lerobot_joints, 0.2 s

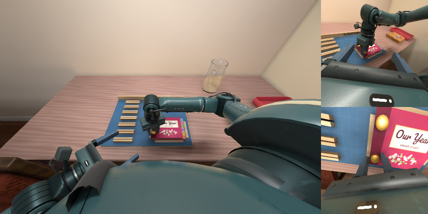R joints 51 38 -71 112 -121 94 71, 385 -137 826, 0 0 -100, -7 -100 0, 35. L joints 18 55 -56 142 -136 19 1, 295 3 983, 32 -93 -20, -95 -33 1, 110. Torso joints 403. Base. Head -27 46. Camera 101 -36 1332, 62 -31 -72, -45 -89 0
{"right_j1.pos": 50.7, "right_j2.pos": 38.5, "right_j3.pos": -71.1, "right_j4.pos": 111.8, "right_j5.pos": -120.6, "right_j6.pos": 93.9, "right_j7.pos": 70.9, "right_grip.pos": 32, "left_j1.pos": 18.1, "left_j2.pos": 55.2, "left_j3.pos": -56.4, "left_j4.pos": 141.7, "left_j5.pos": -136.2, "left_j6.pos": 19.1, "left_j7.pos": 0.8, "left_grip.pos": 100, "t1.pos": 403.2, "forward.pos": 0.0, "left.pos": 0.0, "turn_left.pos": 0.0, "pan.pos": -26.7, "tilt.pos": 46.4}

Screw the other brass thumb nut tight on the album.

{"right_j1.pos": 54.0, "right_j2.pos": 39.4, "right_j3.pos": -75.2, "right_j4.pos": 112.1, "right_j5.pos": -119.1, "right_j6.pos": 91.3, "right_j7.pos": 44.6, "right_grip.pos": 32, "left_j1.pos": 18.2, "left_j2.pos": 55.3, "left_j3.pos": -56.4, "left_j4.pos": 141.7, "left_j5.pos": -136.2, "left_j6.pos": 19.1, "left_j7.pos": 0.8, "left_grip.pos": 100, "t1.pos": 403.2, "forward.pos": -0.1, "left.pos": 0.0, "turn_left.pos": 0.0, "pan.pos": -26.6, "tilt.pos": 46.4}
